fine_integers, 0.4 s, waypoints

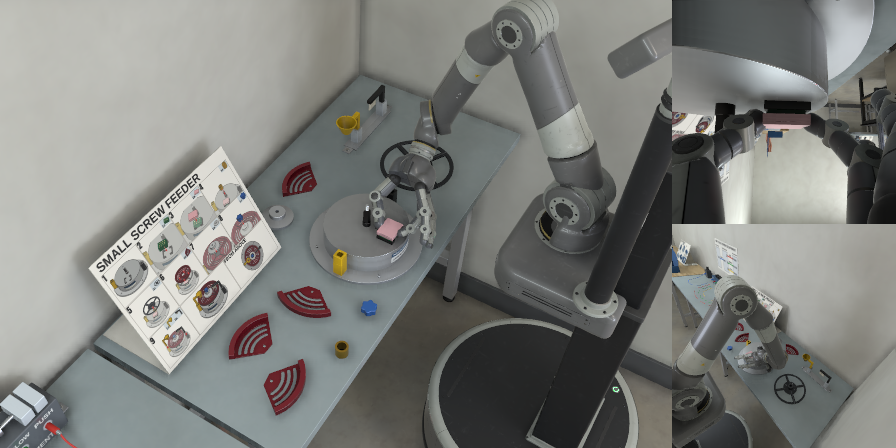R 428 139 83, -6 79 -61, -100 -6 2, 36, tips 0 -30 175, 30 94 176, 0 30 178, -30 95 176. Base. Camera -129 1231 1415, 37 -57 -74, -84 -55 0
42798,13877,8312,-17250,16439,8775,3611,0,-2977,17521,3034,9414,17594,0,2964,17756,-3034,9504,17595,0,0,0

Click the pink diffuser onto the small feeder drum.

42685,13704,8242,-17262,16444,8750,2117,0,-768,16723,3034,9406,17595,0,-726,16160,-3034,9500,17599,10,-1,-4
